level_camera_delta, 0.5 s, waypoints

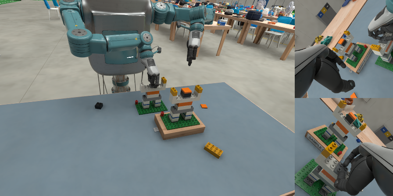R 47 388 658, 1 100 -1, 33 -1 -94, 8, tips 18 31 106, 18 62 107, 6 45 63. L 222 272 725, 0 100 0, 10 0 99, 24, tips 15 -20 124, 15 -75 125, 7 -44 74. Base. Camera 524, 3 57 82, 100 -6 0

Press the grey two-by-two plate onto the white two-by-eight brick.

R499500500501500501503t500497501i500502500m500500500 L500528475501509500499t500500500i500501500m500500500 B500500500
